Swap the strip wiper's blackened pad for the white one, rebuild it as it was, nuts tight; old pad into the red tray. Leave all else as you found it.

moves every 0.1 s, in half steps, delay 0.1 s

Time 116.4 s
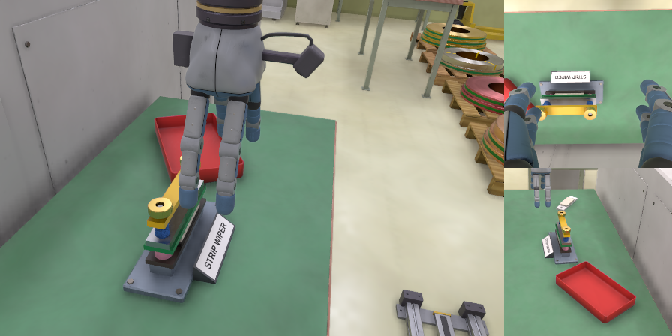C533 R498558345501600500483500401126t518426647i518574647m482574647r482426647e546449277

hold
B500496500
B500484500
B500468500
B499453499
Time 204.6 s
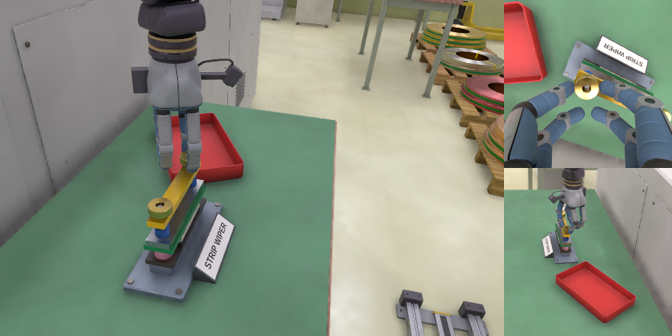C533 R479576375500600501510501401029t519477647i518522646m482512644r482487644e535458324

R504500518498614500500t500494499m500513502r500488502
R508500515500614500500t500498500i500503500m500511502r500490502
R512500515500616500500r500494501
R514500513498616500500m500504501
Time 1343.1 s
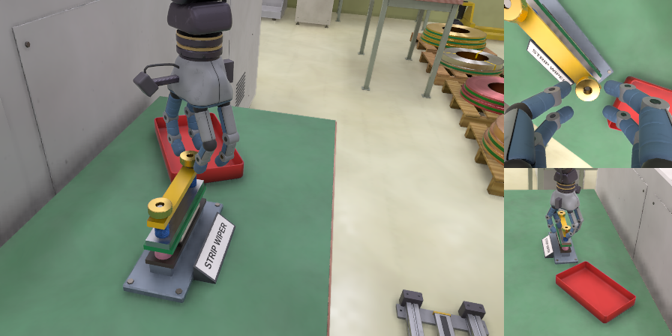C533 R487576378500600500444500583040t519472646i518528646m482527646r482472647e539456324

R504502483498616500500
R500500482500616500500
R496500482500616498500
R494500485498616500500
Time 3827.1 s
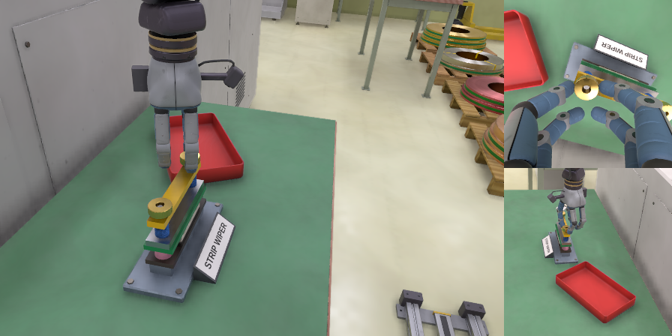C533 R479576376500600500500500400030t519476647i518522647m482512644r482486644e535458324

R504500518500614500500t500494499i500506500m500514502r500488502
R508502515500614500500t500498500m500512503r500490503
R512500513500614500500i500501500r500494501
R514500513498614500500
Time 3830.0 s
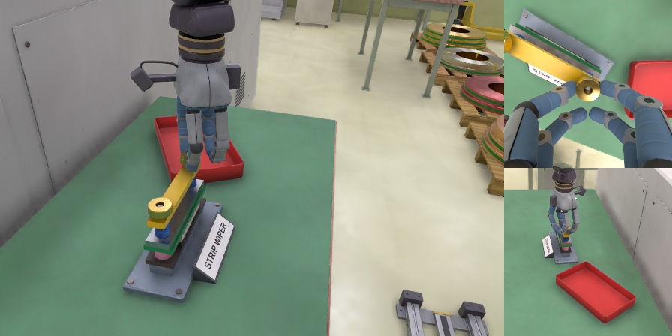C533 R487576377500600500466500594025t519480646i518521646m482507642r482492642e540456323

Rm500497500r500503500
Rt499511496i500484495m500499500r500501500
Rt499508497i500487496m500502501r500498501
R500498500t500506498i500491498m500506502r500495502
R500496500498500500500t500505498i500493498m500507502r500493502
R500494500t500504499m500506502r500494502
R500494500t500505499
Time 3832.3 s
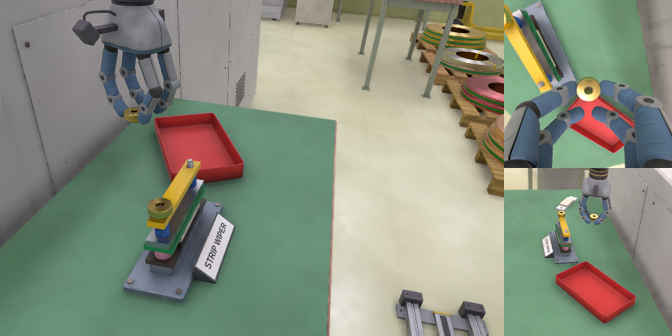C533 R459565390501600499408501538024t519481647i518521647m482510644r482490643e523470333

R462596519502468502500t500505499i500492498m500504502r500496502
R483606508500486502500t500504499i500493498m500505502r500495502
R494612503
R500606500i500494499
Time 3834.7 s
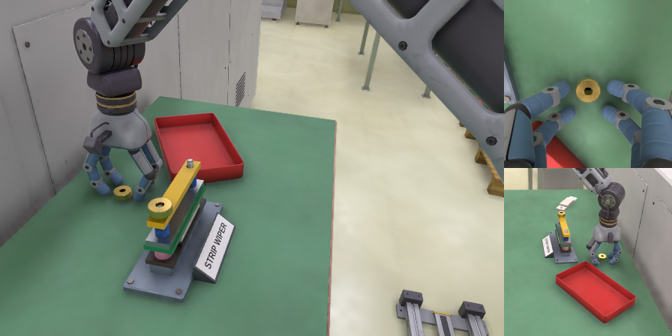C533 R452604393500600499402500518047t519469646i518533646m482526646r482475646e511488342

Ri500496501m500503501r500496501
Rt500503501i500495501
Rm500503501r500496502
hold
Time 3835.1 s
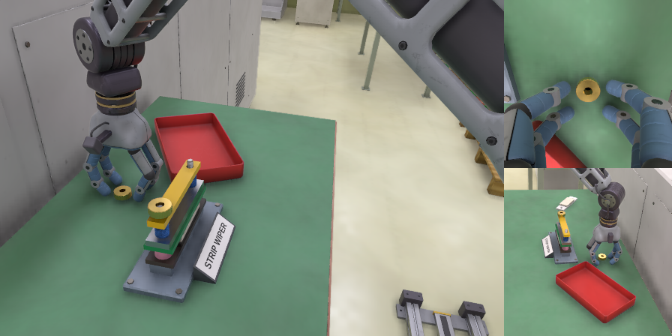C533 R452604393500600499402500518041t519472647i518529647m482528647r482473646e511488342

Rr500496501
R500492500t500503500i500496500m500497500r500501500
R500474500500500500500t500504499i500495499m500495499r500504499
R500440500t500507498i500490497m500489497r500512497
R500408500t500511497i500484495m500484495r500518495
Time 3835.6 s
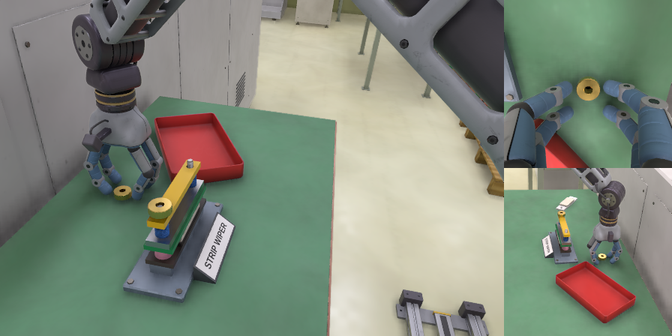C533 R452601393500600499402500518034t519475646i518525647m482525646r482474646e513485341

R500388500t500499501i500501501m500501501r500499501
R500382500m500506502
R503382494500510500500i500509503
R508384485500528500500
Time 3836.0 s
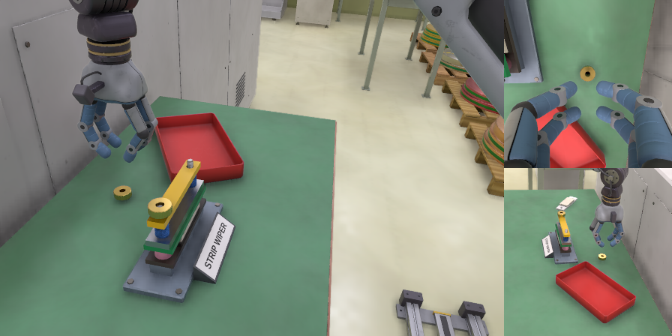C533 R452582393500600500402500518027t519478646i518521646m482521646r482480646e517478337

R515404472500554498500
R522436461498582498500
R527468453498600498500
R530488450498608500500
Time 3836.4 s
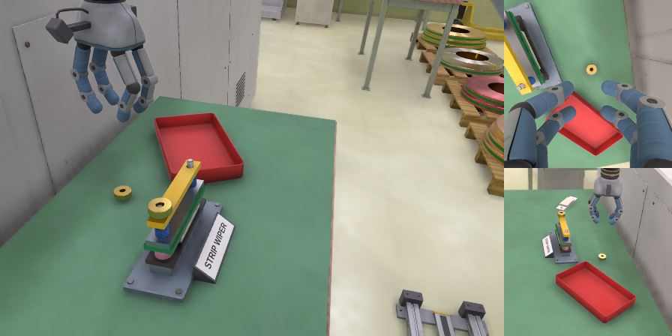C533 R456561387500600500419500558033t519475647i518525647m482525646r482476647e525466329

R530498448498608498500
R530500448498608498500
R528500448500608498500
R528500448500610498500
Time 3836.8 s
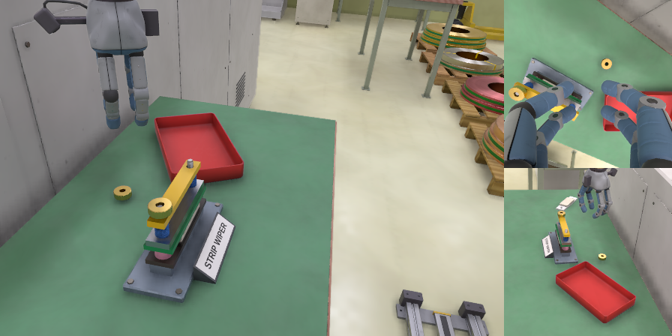C533 R462561376500600499481501598033t519475647i518525647m482525646r482476647e530459322

R528500448500610498500
R528500448498610500500
R530500448498608500500
R530500448498608498500
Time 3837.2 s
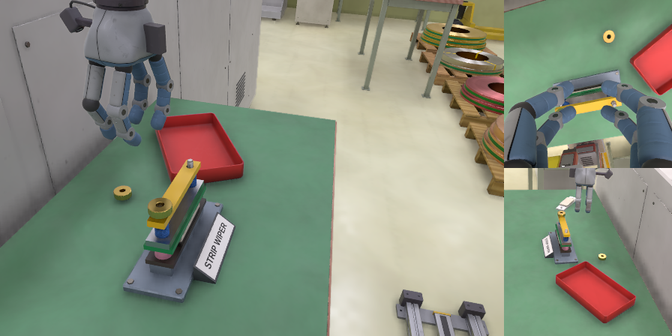C533 R468561366500600500555500584033t519475647i518525647m482525646r482476647e536454315

R528500448500608498500
R528500448500610498500
R528504448498610498500
R528512450498608498500
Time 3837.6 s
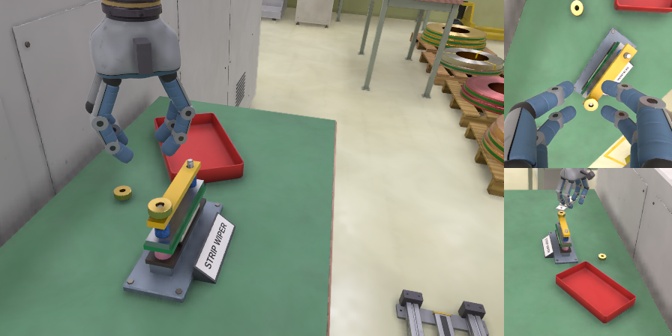C533 R474561355500600500597500523033t519475647i518525647m482525646r482476647e542450309

R525536457500592498500
R517568472500562500500
R508578485500532500500
R502562496500514500500
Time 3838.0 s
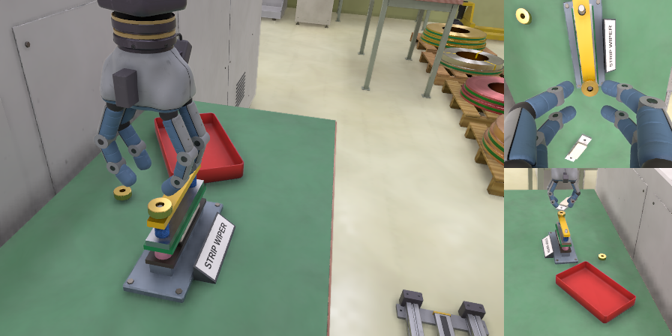C533 R478570348500600500595500468033t519475647i518525647m482525646r482476647e541450308

R500536498
R500516500
R500504500
hold
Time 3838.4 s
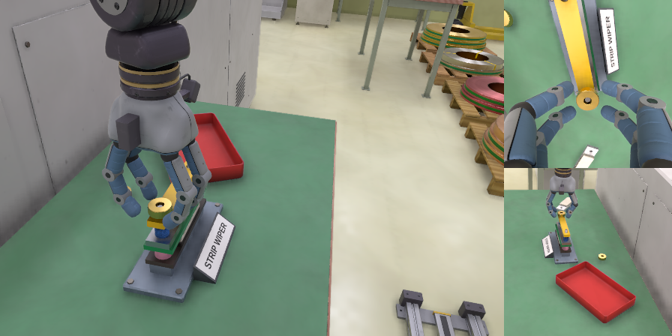C533 R478577347500600500594500465033t519475647i518525647m482525646r482476647e538451309

hold
Rt500504500i500496500m500497500r500504500
Rt500506500i500495500m500495500r500505500
Ri500495500r500505500
Rt500506500i500495500m500495500r500505500
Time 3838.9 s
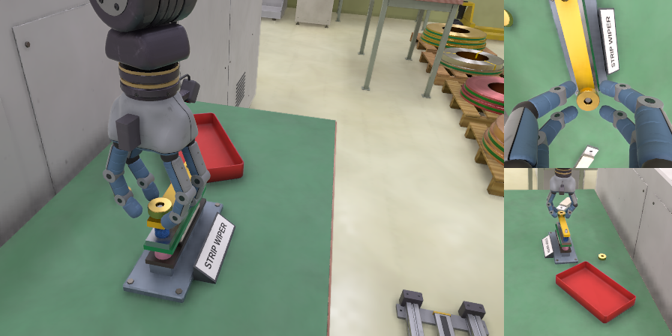C533 R478577347500600500594500465024t519480647i518521647m482521646r482480647e538451309

Rt500506500i500495500m500495500r500505500
Rt500506500i500495500m500495500r500505500
Rt500506500i500495500m500495500r500506500
Rt500506500i500495500m500495500r500506500
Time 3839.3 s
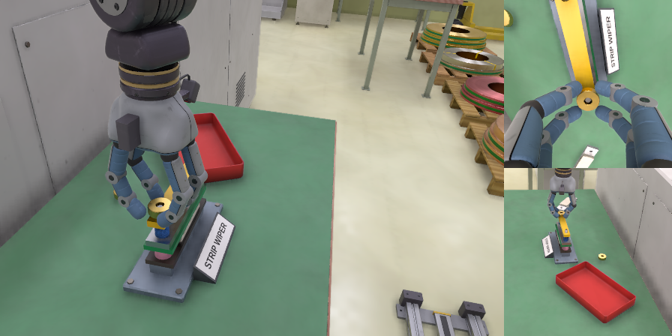C533 R478577347500600500594500465012t519487647i518515647m482516646r482485647e538451309

Rt500501500i500495500m500495500r500506500
Ri500494500m500495500r500506500
Ri500497500m500495500r500506500
Ri500500499m500495500r500501499
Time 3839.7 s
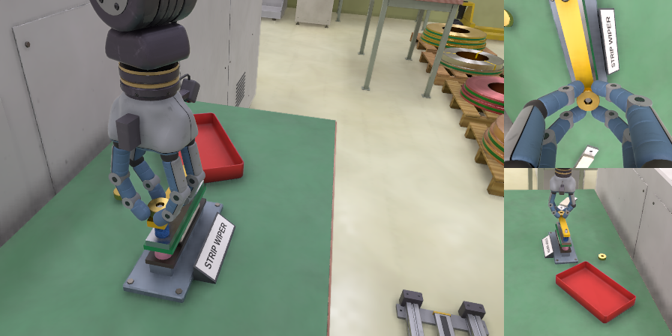C533 R478577347500600500594500465008t519488647i518512648m482511647r482490648e538451309

Rm500495500
Rm500494499r500500499
Rt500506497i500490496m500492496r500511496
Rt500512495i500483494m500486493r500518493
Rt500515493i500478490m500481489r500523489
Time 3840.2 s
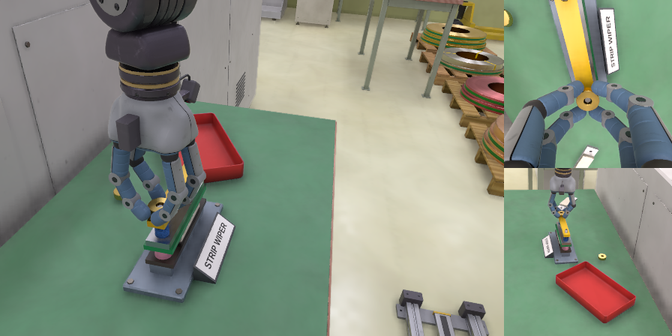C533 R478577347500600500594500465006t519489646i518511646m482507647r482492646e538451309

hold
R500498500500494500500
R500498500500484500500m500483491
R500498500500468500500t499506497i500486494m500489494r500514493
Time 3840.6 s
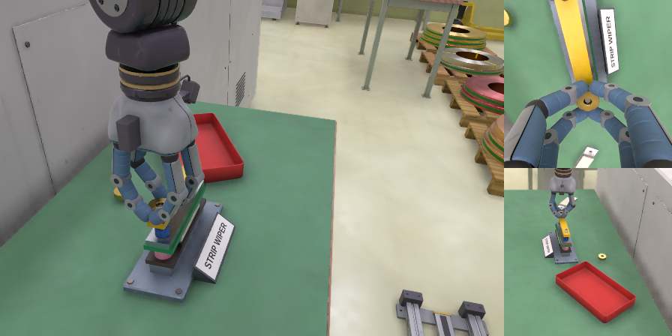C533 R478577347500600500595500468000t520493645i518509646m482506645r482494646e538451309

R500498500500450500500m500489495r500513494
R500498500500426500500
R500498500500406502500
R498498500500392502500
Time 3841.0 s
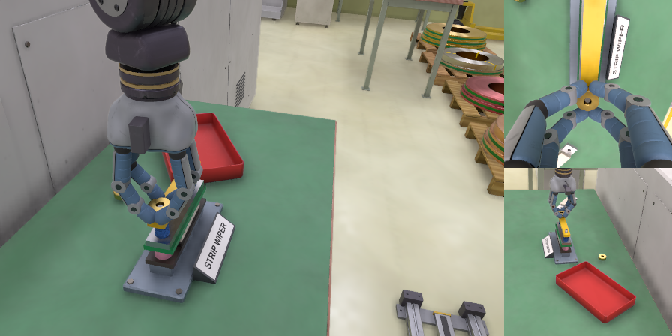C533 R478577347500600500600500508001t520492645i518509646m482506646r482494646e538451309

R498498500500388502500t499507497i500485493m500487494r500514493
R498498500500386500500t499509496i500483492m500486493r500516492
R498498500500386502500t499510495i500481491m500484491r500518491
R498498500500386502500i500480490m500483491r500519490
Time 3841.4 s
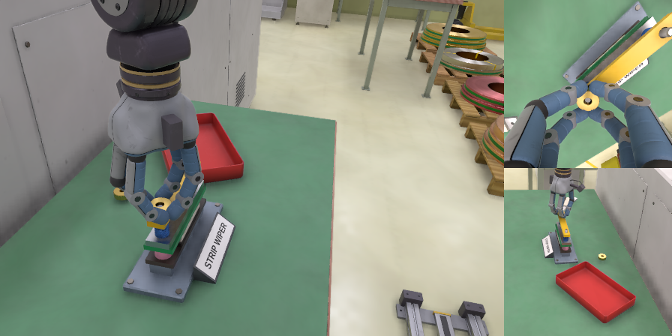C533 R478577347501600499565500576001t520493645i518509646m482506646r482494646e538452310

R498498500502386502500t499510495
R498498500502386502500
R498498500500386502500
R498498498500388500500
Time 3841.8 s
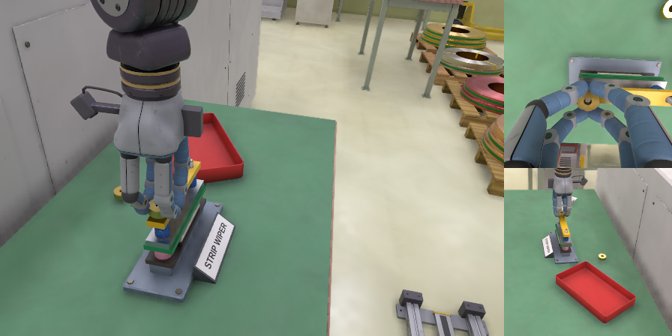C533 R478577348500600500491500600000t520493645i518509646m482506646r482495646e538451310

R498498498500388500500
R498498498500386500500
R500498498500386502500
R500498498500386502500
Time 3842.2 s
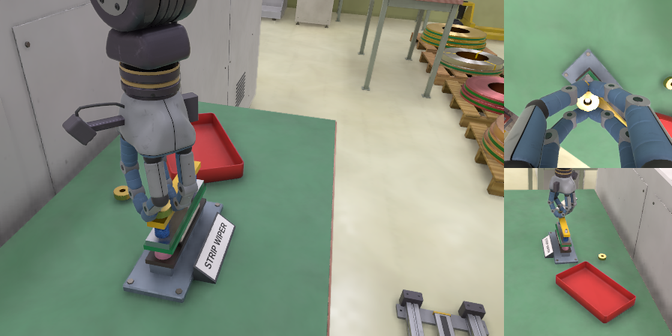C533 R478577348500600500423500564000t520493645i518509646m482506646r482494646e538451310

R500498498500386500500
R500498498500386500500
R500498498500386500500
R502498498500388500500
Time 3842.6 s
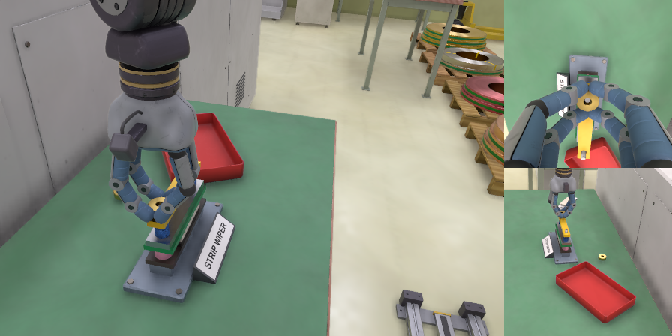C533 R478577348500600500400500499000t520493645i518509646m482506646r482494646e538452310

R502498498500386500500
R502498498500386500500
R502498498500386500500
R502498498500386502500
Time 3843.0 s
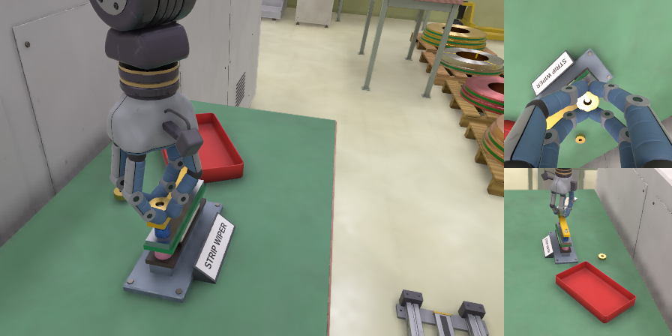C533 R478577348500600500438500422000t520493645i518509646m482506646r482494646e538452310

R502498500500386502500
R502498500502388500500
R502498500502388500500
R500498500500386500500
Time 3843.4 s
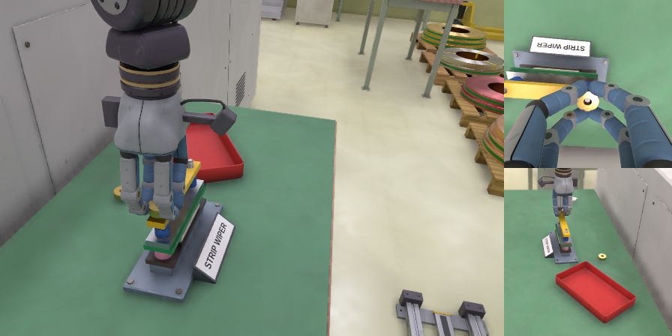C533 R478577347500600500502500400000t520493645i518509646m482506646r482494646e538451309

R500498500500386500500
R500498500500410502500
R500498500500452502500
Rt499508496i500484492m500486493r500516492
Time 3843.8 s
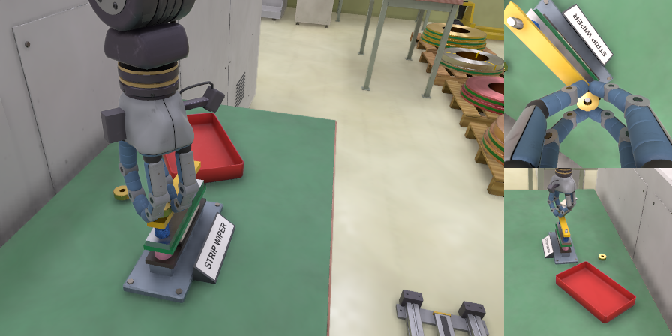C533 R478577347500600499572500431000t520493645i518509646m482506646r482494646e538451310

Rt499506497i500487494m500489494r500513494
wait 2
R500498502
hold
Ri500485493m500487494r500514493
Rt499508496i500483492m500486493r500516492
Rt499510496i500481492m500484492r500518491
Rt499510495i500481491m500483491r500519490
Rr500518490
R500496502500502500500t499505497i500487493m500490494r500511493
R500496502500504500500t499495500i500500498m500502499r500498498
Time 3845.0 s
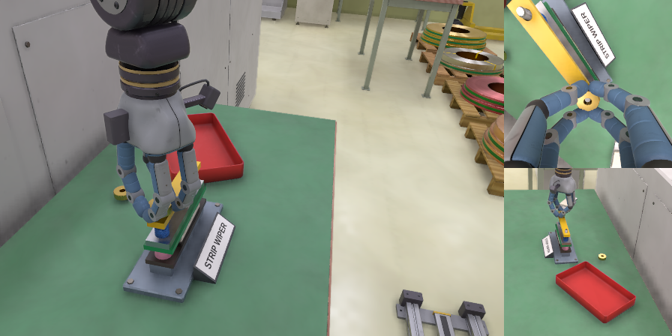C533 R478577347500600499573499432000t520493645i518509646m482506646r482495646e538451310

R500498502500510500500t499489501i500508500m500511501r500488500
R498498502500520500500t499489501i500510500m500512501r500487501
R500496502500538500500t499490502i500509501m500513502r500486502
R500498500500556500500t499496501i500505501m500507501r500493501
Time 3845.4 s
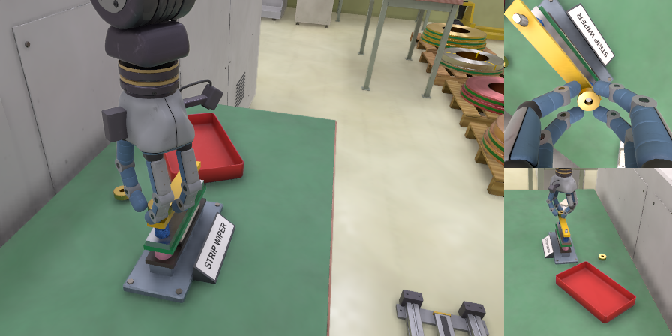C533 R478576348500600499566500425017t519483646i518516646m482516646r482484646e538451310

R500500500500582500500t500500501i500501500m500502500r500498500
R500502500500602498500i500499500m500499500r500501500
R502502500500612498500t500501500
R500500500500614500500
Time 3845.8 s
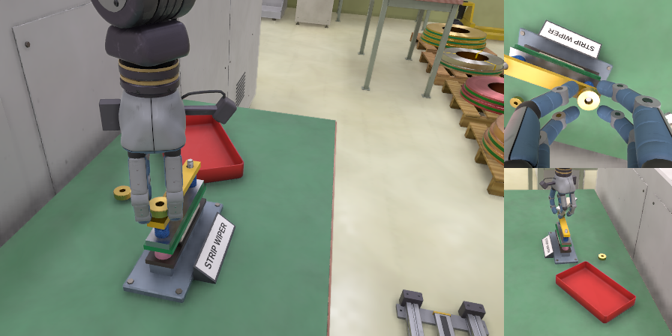C533 R478576348500600500502500400021t519481647i518519646m482519647r482481646e538451309

R500500498500614500500r500501500
R500500498498614500500
R500502500498614498500
R500500502498614498500
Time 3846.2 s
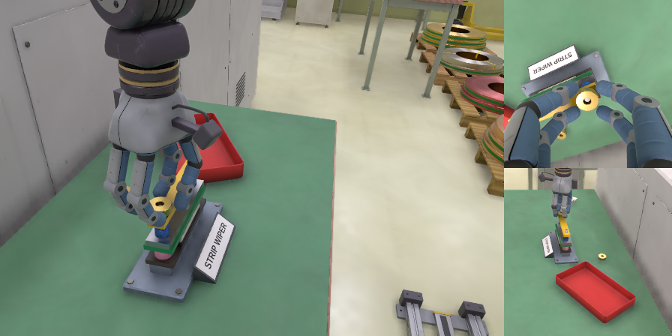C533 R478576347500600500430500429021t518481647i518518646m482519647r482482646e538451309

R500500500500614500500
R500500500500614500500
R500500500500614500500
R500500500498614498500
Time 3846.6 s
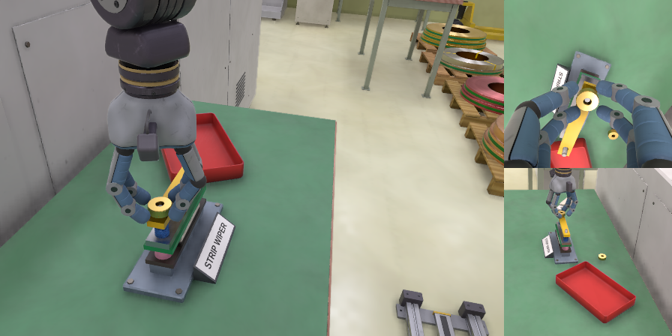C533 R478576348500600500400500500021t518481647i518518646m482519647r482482646e538451309

R500500500498614500500
R500502500500614500500
R500500500500614498500
R500500500500614498500
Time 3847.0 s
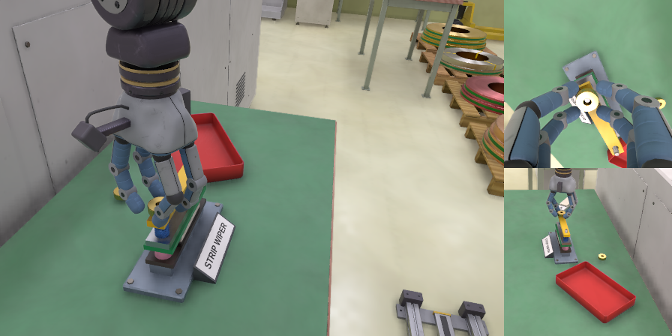C533 R478576347500600500430500572021t518481647i518518646m482519647r482482646e538451309

R500500500498614500500
R500500500500614500500
R500500500500614500500
R500500500500614498500
